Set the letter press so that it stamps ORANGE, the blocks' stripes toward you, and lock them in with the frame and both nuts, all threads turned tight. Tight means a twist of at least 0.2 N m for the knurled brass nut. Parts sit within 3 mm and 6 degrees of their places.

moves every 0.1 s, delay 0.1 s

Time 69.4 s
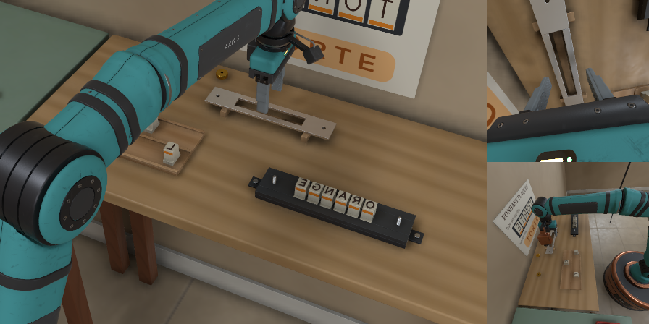C546 R516713500500600499460499408062

hold
R499500500
hold
hold
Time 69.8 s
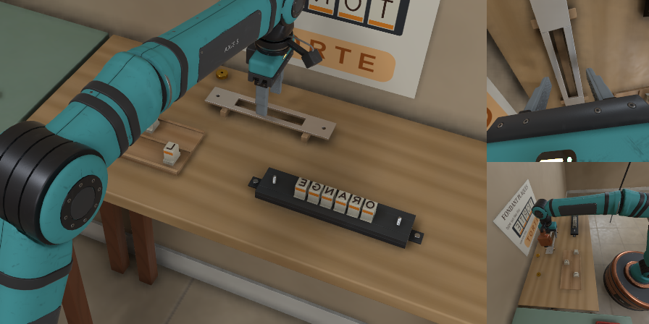C546 R516715500500600500460500408062

hold
R499500499
R500501499
R500506499
R500510499
R499514499
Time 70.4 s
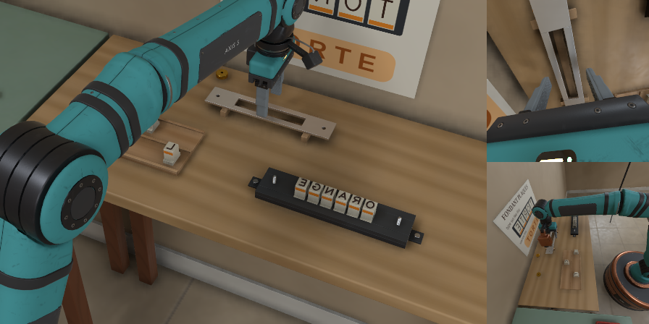C546 R516716500500600500460500408062

R499514499
R499510499
R499506499
hold
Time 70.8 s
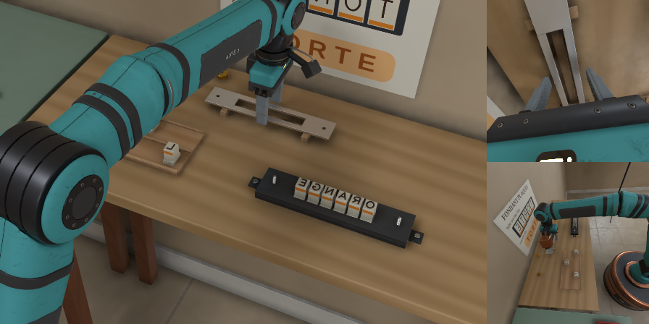C546 R516721500500600500460500408062

hold
R499499500
R499499500500500500477
hold
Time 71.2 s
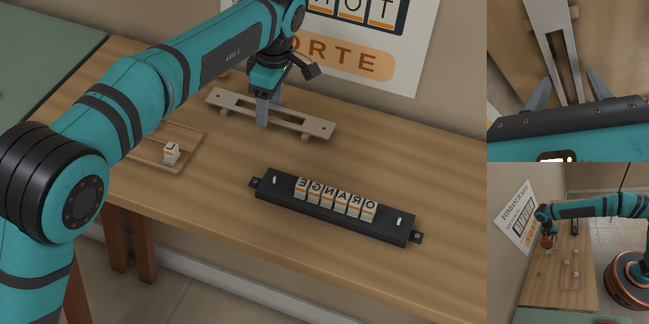C546 R516722500500600500460500408062

hold
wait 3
R499495499
R499490499
R499478499
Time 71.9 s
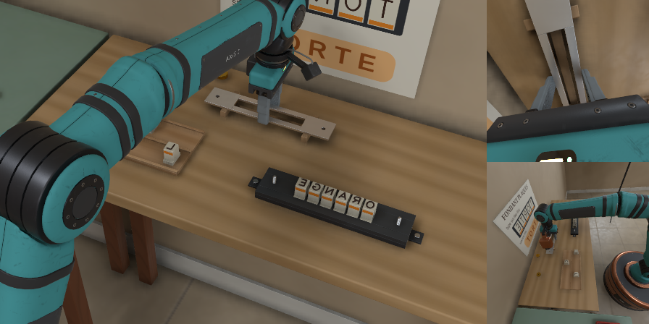C546 R516721500500600500460500408048

R499469499
R501465496
R504469490
R510479476
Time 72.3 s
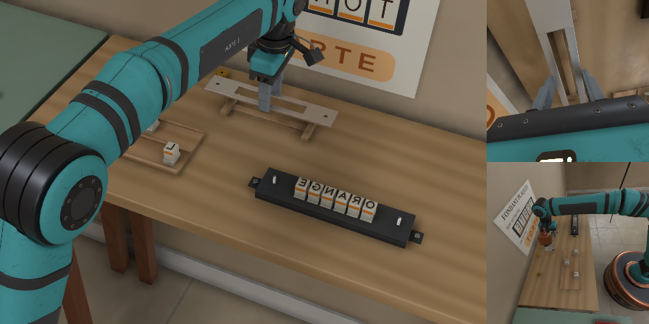C546 R516712500500600500460500408048

R517488460
R524494444
R529497433
R533498427
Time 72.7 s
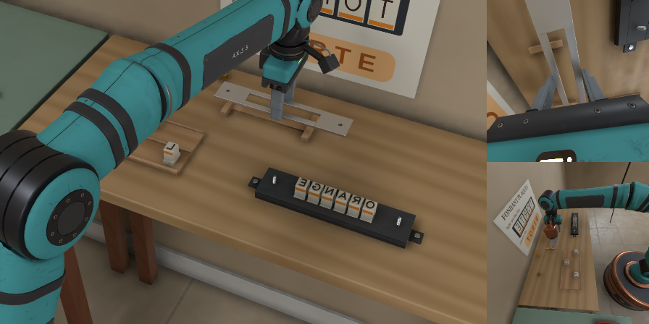C546 R523708486500600500460500408048

R534498425
R534499425
R532498427
R529499434
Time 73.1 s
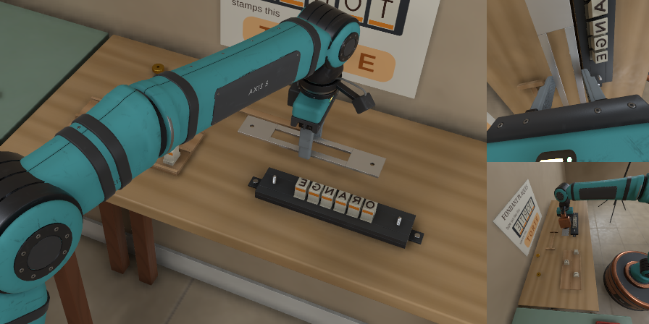C546 R534709461499600501460500408048

R524501445
R516506462
R509510477
R504511490
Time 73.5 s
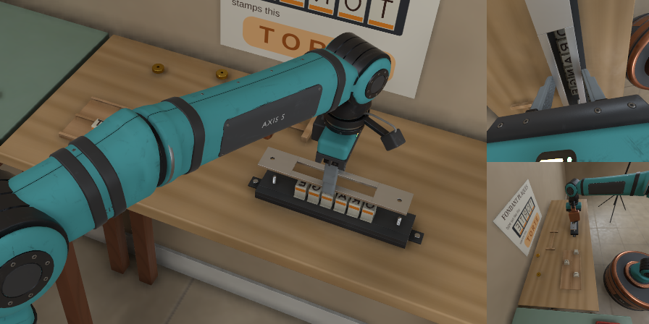C546 R542710444499600500460500408048

R501508496
hold
hold
hold
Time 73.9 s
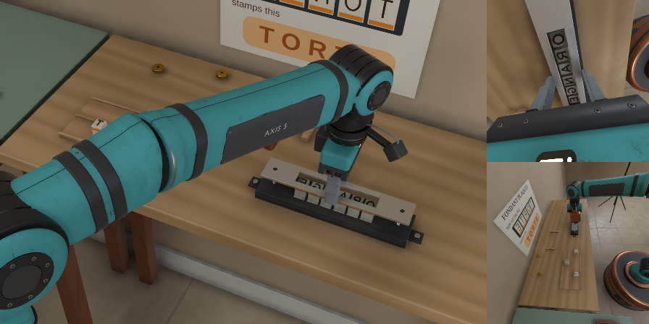C546 R543713442500600500460500408048

hold
R499499500
R499500500
R499502500
R499503499
R499504499
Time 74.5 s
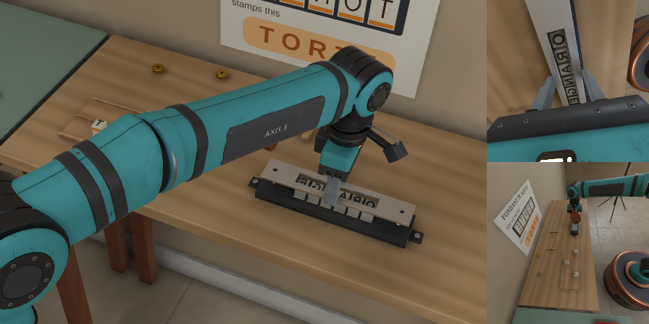C546 R543714442500600500460500408048

R499504499
R499504500
R498504500
R498504499
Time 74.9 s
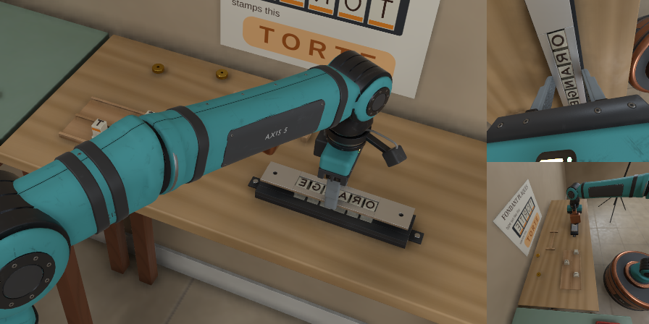C546 R543716442500600500460500408048

R498505499
R499505499
R499505500
R499505500
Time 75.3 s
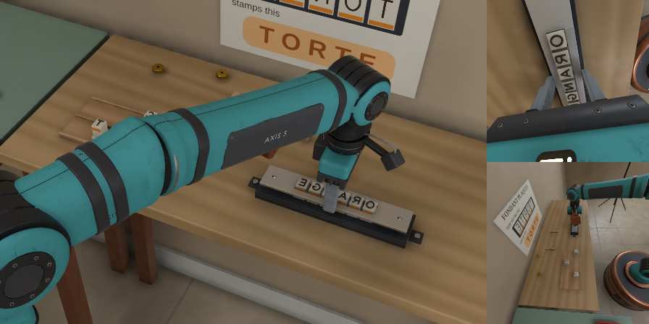C546 R543718442500600500460500408048

R499504499
R499504499
R499502499
R499501500
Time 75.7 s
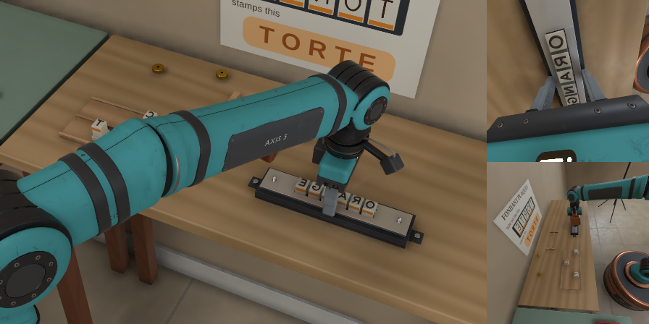C546 R543720442500600500460500408048

hold
hold
R499499499
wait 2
R499499499500500500510
hold
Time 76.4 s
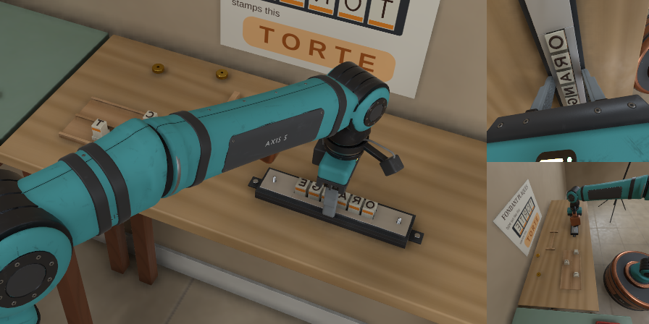C546 R543721442500600500460500408048

hold
hold
R499497500
R499493500
R499485500
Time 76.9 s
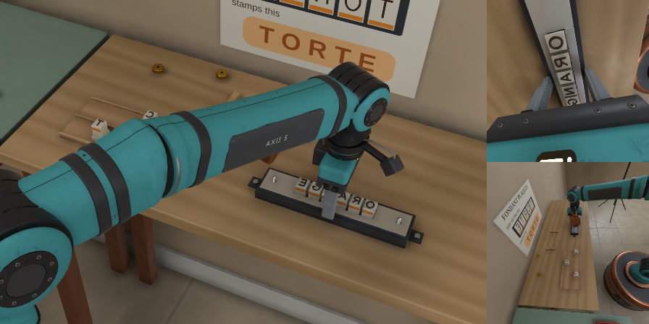C546 R543721442500600500460500408058

R498473499
R496466501500500499481
R493465505500499499500
R484472516500498500500
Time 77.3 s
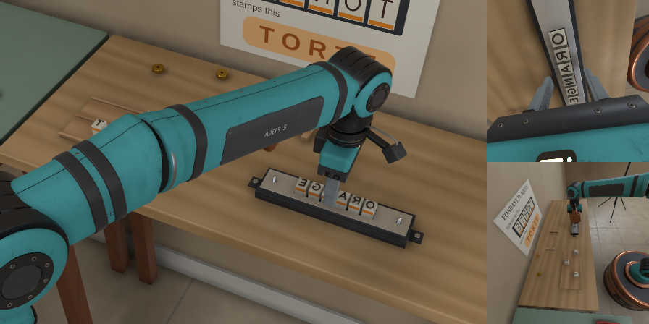C546 R542712442500600500460500408043

R473483529500496500500
R461492542500494500500
R451497551500493500500
R446498556501492500500
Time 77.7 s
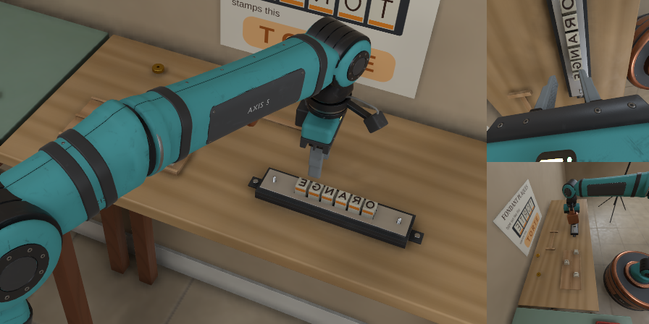C546 R533707453500600500465500406039

R444498559501492500500
R443498560501492500500
R443499561500492501500
R443500561500491501500
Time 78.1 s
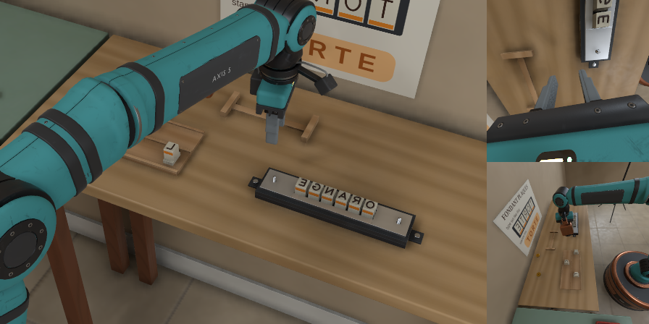C546 R515707473501600500473500404039

R443499561501491501500
R442499560501491500500
R442499560501492500500
R442499561501492500500
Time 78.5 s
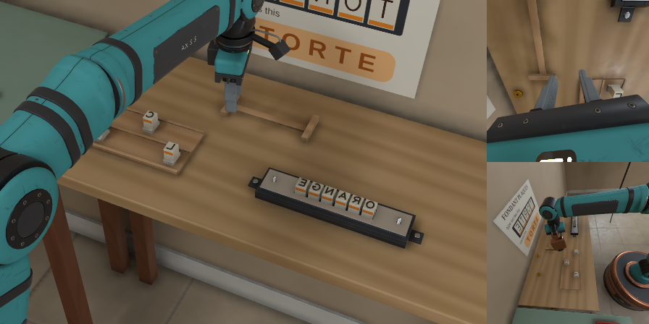C546 R496707494500600500483500401039

R443499561500492501500
R443499561500492501500
R444499561501492501500
R445502559501492500500
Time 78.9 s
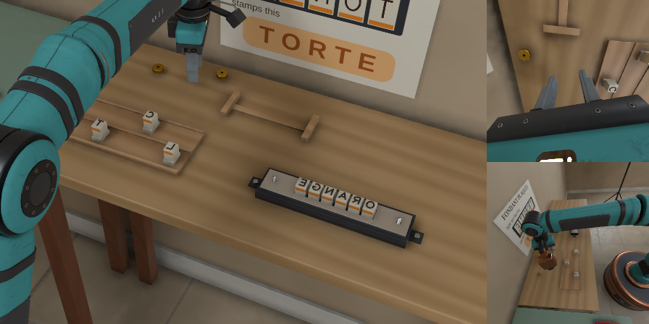C546 R477707515500600499492499400039

R449507555501492500500
R457515546501493500500
R468524533
R480525520501497501500
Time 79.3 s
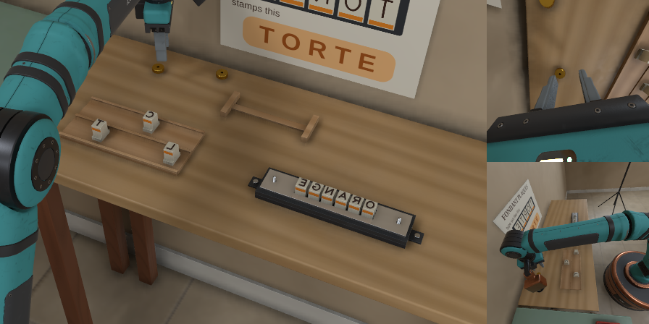C546 R461710533501600500501500400039

R491522509
R497514503
R500507500500500500500
R500501499
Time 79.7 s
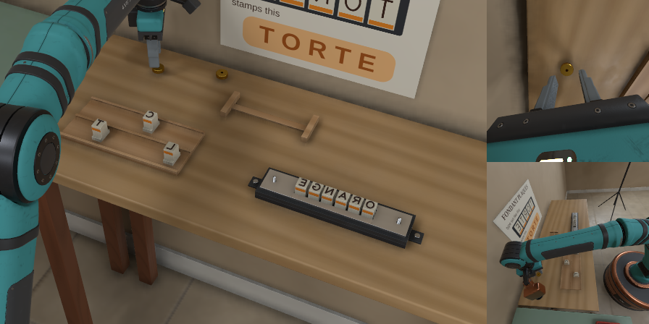C546 R458717537500600500503500400039

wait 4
R501498499
hold
hold
R501499499
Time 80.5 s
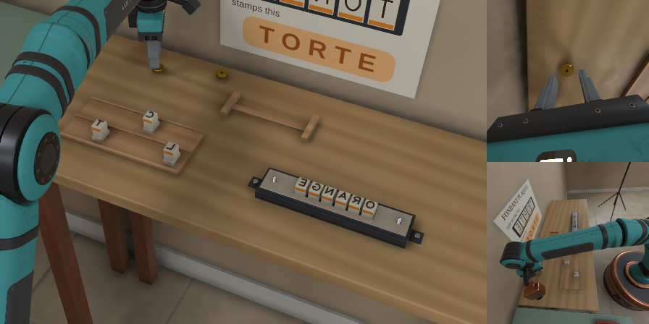C546 R458718537500600500503500400039

hold
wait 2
R500500498
R501501498
R502505498
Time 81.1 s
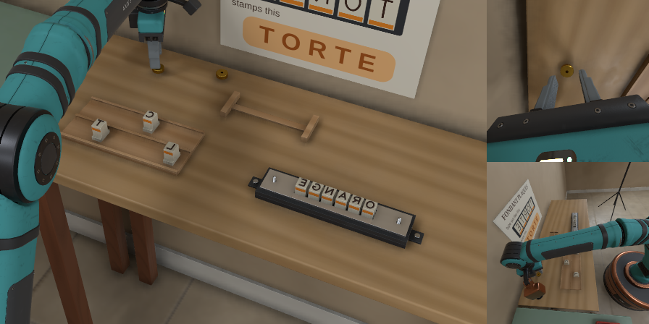C546 R458718537500600500503500400039

R502509499
R501513499
R501513499
R500510499
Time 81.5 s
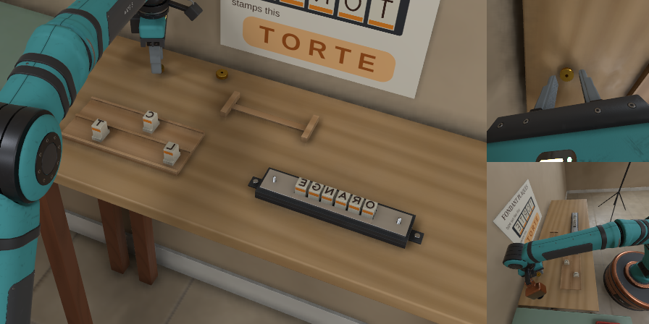C546 R459722536500600500503500400039

R500506499
hold
R500500499
hold
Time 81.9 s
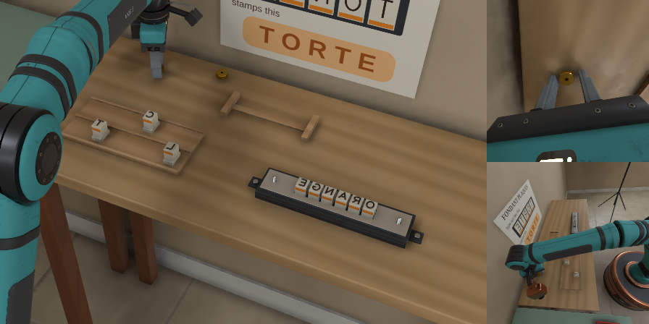C546 R459724536500600500503500400039

R500498499500500500481
hold
hold
R500499499
hold
R500499499500500500493
R500499499500500500504
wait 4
R500495499
R500490499
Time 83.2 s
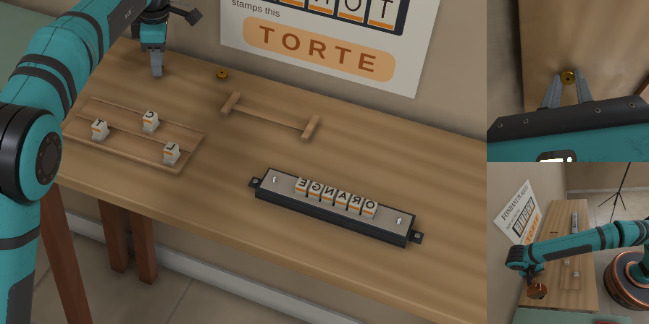C546 R459724537500600500503500400025

R500477499
R502466497
R506459490501498500500
R513460481500496500500
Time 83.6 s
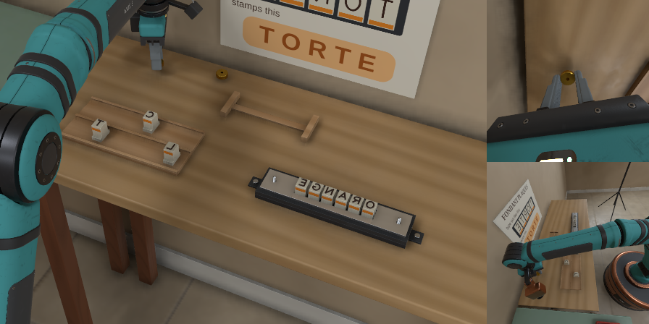C546 R459718536500600500503500400025

R524470466500493500500
R534482452500490500500
R542492441500488500500
R546496435500486500500
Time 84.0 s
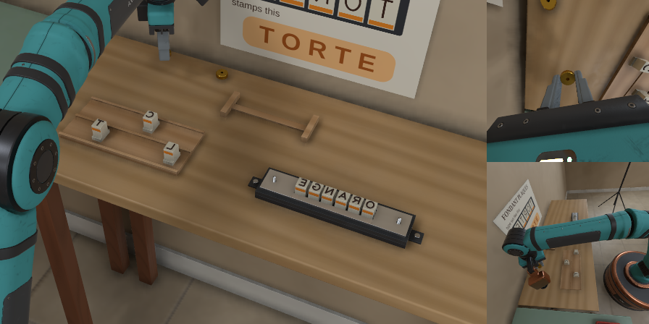C546 R465708527500600500510500401025

R547498433499486500500
R548499432499486500500
R548498431499486499500
R548498431500486499500
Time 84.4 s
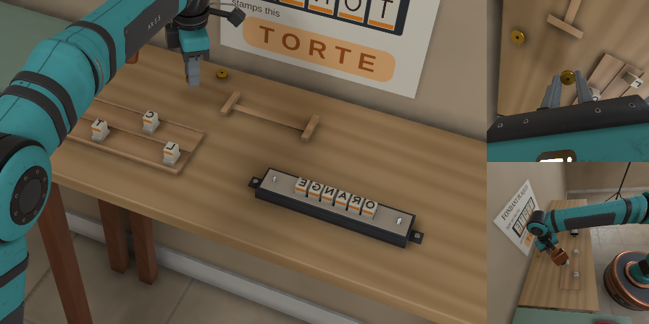C546 R481707505499600500526501404025

R548498432500486499500
R548499432500486500500
R548499432499486500500
R547499432499486499500
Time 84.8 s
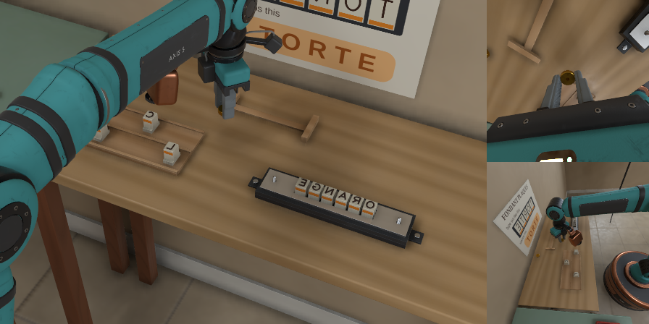C546 R497707482499600501542501409025

R544500436499487499500
R540502443499488499500
R530508457499491499500
R520514471499494499500
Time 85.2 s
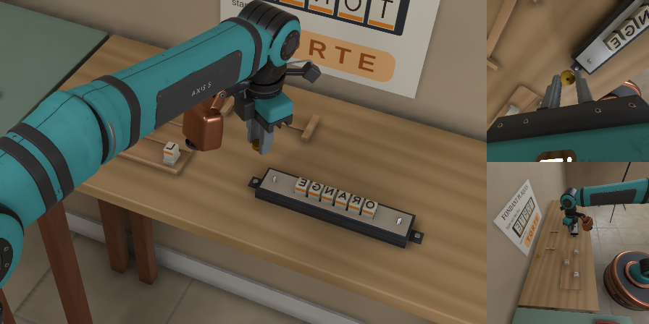C546 R512708460499600501556501417025

R510516485
R504514493
R501509498
R499504499
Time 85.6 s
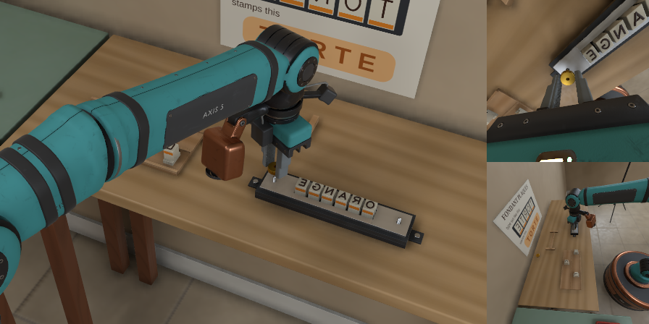C546 R517713453500600500560500420025

hold
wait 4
R498498500
hold
hold
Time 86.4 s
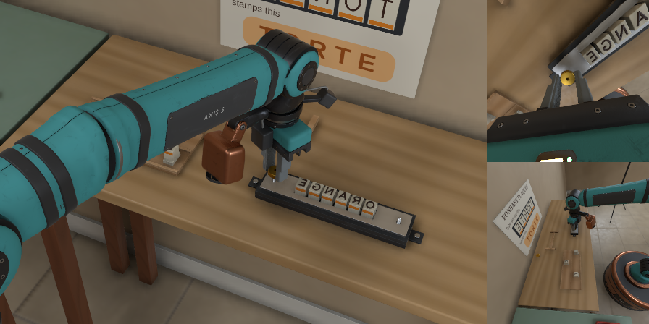C546 R517714453500600500560500420025

R498499500
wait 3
R499500499
R499501499
R499503500
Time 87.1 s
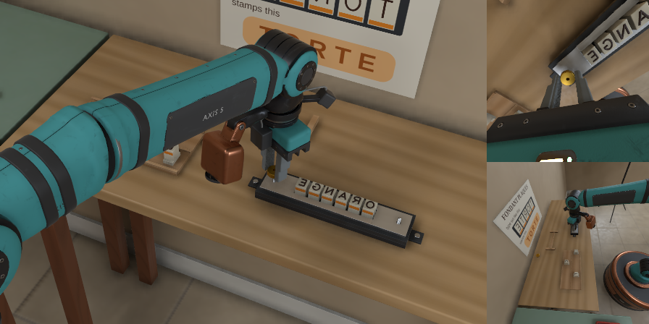C546 R517714453500600500560500420025

R499504500
R499505500
R498505499
R499504499
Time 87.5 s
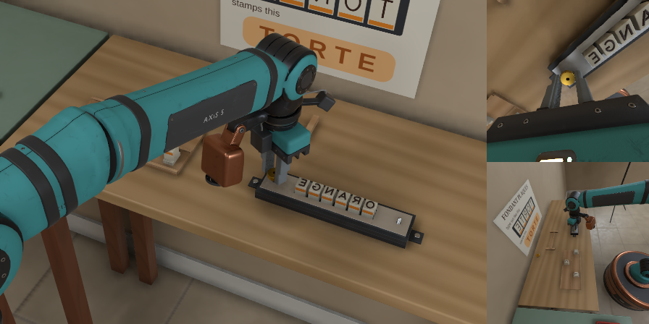C546 R517716453500600500560500420025

hold
hold
R498500499500523500500
R498500499500546500500
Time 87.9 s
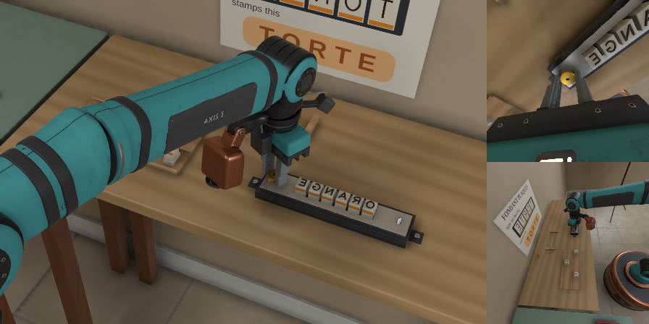C546 R517717453500600500560500420025

R498500499500564500500
R498500499500570500500
R498500499500571501500
R498500499500571500500
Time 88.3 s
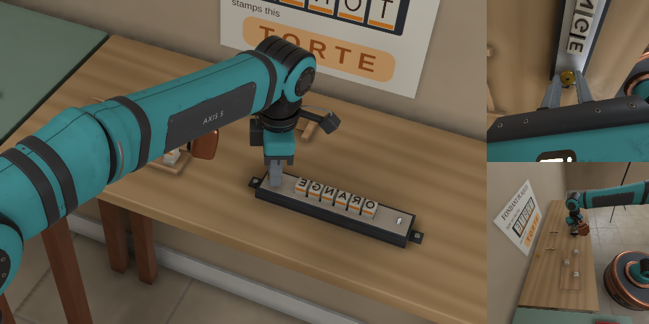C546 R517717453500600500493500400025

R498500499500571500500
R498500498500572500500
R498500498500572500500
R498500498500572500500
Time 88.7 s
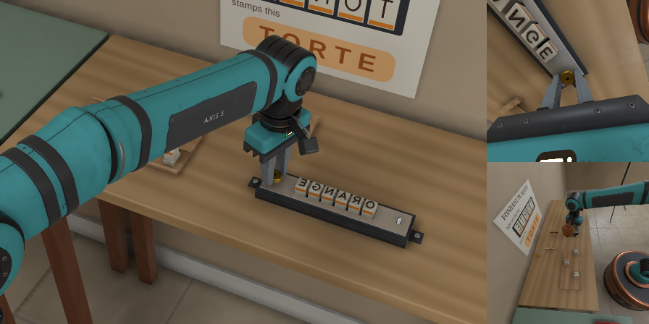C546 R517717454500600500421500438025

R498500498500572500500
R498500498500572500500
R498500497500571500500
R497500497500571500500
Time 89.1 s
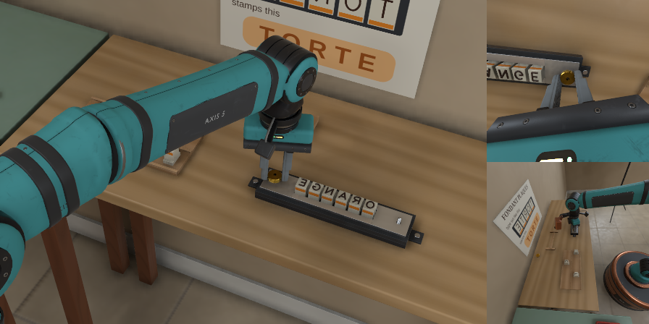C546 R517717454500600500402500518025

R497500498499571500500
R497500498499572500500
R497500498499572501500
R497500498499572501500
